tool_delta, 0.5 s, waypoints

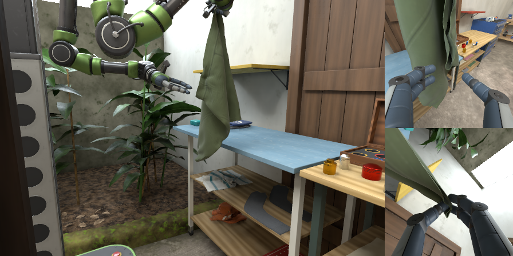R 96 -297 980, -3 0 100, -77 -64 -2, 0, tips 0 -7 146, 12 6 147, -12 4 147. L -31 15 983, 90 37 -23, -27 6 -96, 50, tips 0 34 145, 12 -33 147, -12 -34 147. Base. Camera 1073, 0 18 98, 100 0 0

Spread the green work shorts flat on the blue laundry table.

R500500500500500500500t500527484i500479489m500478488 L515501530500499516494t500498500i500503500m500503500 B500500500
